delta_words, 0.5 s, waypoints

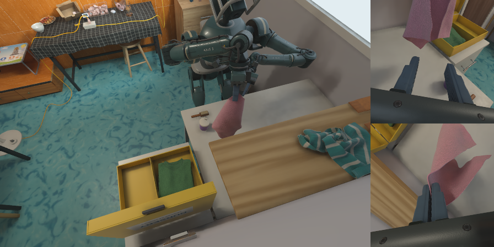R 188 541 432, 6 93 -36, 21 34 92, 2. L 271 706 601, -45 34 -83, -88 1 48, 41. Base. Camera 1730, -2 86 50, 100 3 0

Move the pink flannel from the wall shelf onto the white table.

R left 3 near 5 cw 1 close 2 L left 9 up 3 near 2 tipnear 2 ccw 1 tipleft 1 B500500500
